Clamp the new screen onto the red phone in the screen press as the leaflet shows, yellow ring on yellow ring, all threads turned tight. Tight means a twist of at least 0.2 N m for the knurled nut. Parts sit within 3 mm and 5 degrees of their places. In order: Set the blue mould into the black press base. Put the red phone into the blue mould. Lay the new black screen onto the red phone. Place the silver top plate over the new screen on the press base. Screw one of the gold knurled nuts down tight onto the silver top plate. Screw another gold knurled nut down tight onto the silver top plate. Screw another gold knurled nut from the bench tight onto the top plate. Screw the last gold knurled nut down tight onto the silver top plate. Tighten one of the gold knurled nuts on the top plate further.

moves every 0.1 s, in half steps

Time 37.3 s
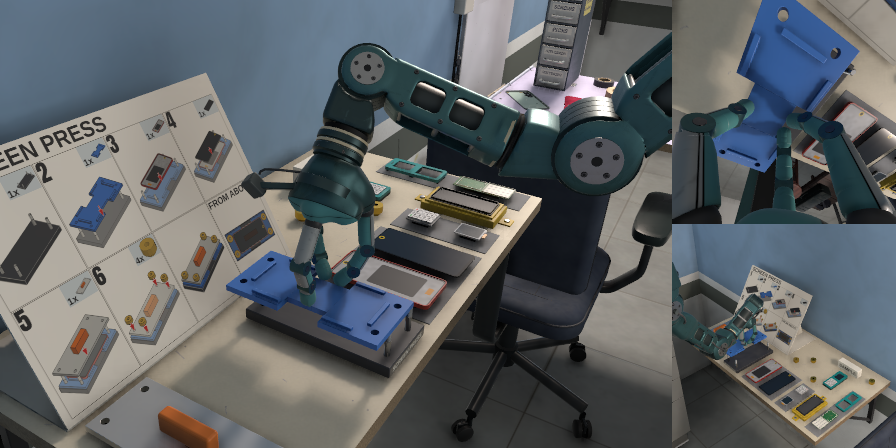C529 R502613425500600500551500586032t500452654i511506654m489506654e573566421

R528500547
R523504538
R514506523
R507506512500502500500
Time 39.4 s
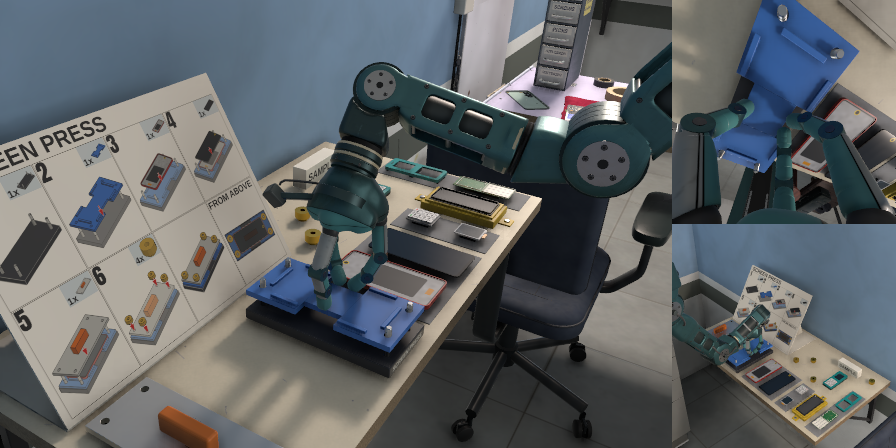C529 R507621432500600500552500585032t500451654i510506653m490506653e577569424

R502506501
hold
R500504500
hold
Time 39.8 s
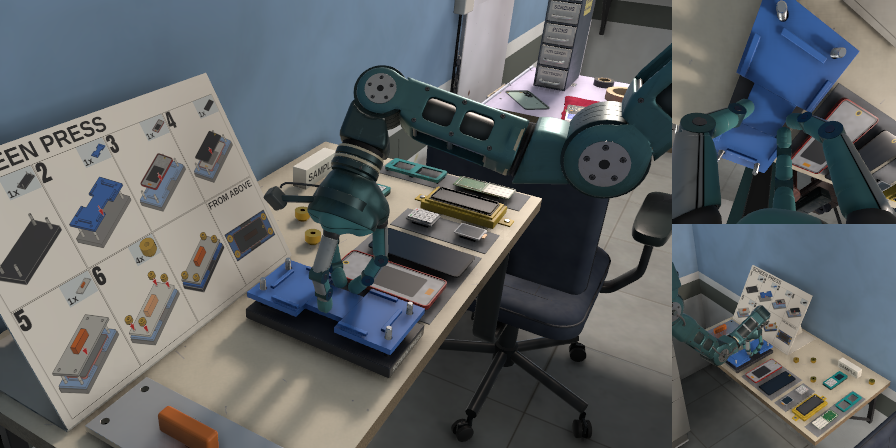C529 R507622432500600500552500585032t500451654i510506653m490506653e578569424

hold
hold
R500506500
R500512500
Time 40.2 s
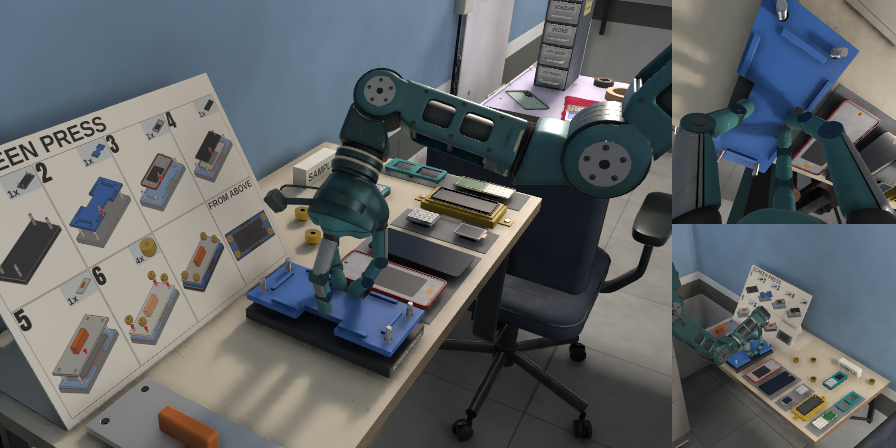C529 R507623432500600500552500585032t500451654i510506653m490506653e578569424

R500516500
R500516500
R500512500
R500508500
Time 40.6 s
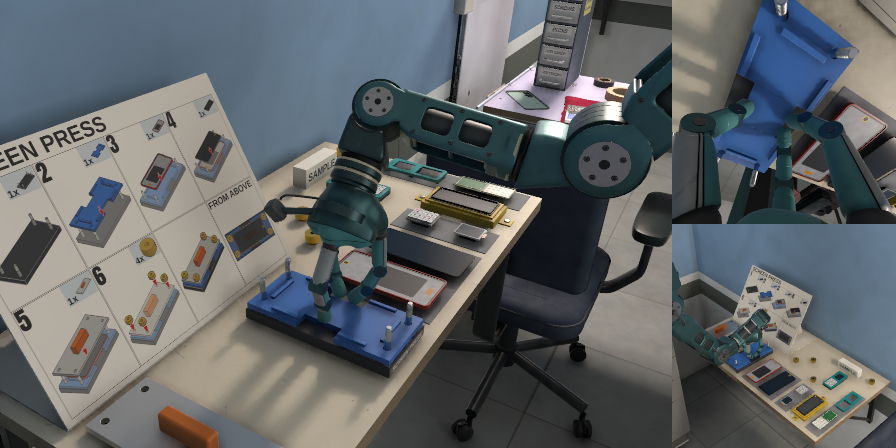C529 R507626432500600500552500585032t500451654i510506653m490506653e578569424

hold
hold
R500500500500498500500t500501500i506503500m493504500
R500500500t500483500m494504500
Rt500478498i506504499m494504499
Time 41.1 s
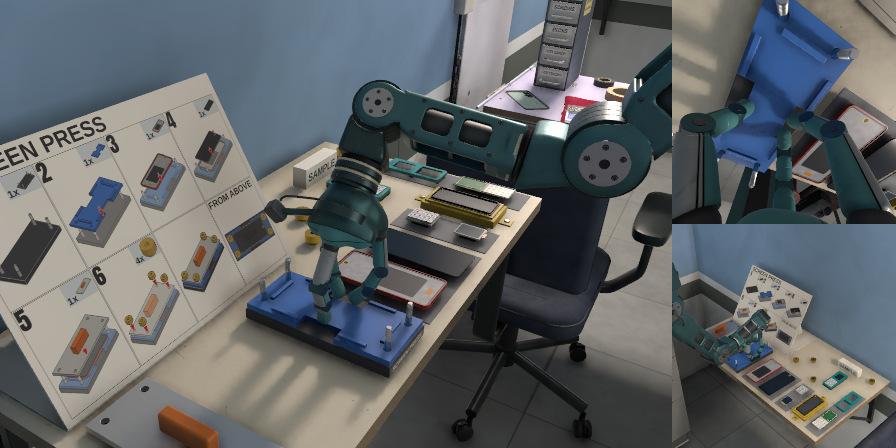C529 R507626432499600499551501586037t500450654i513507653m487508653e578569424

Rt500478497i508504500m493504500
Rt500482496i504502500m497502500
Rt500494500
Rt500499502
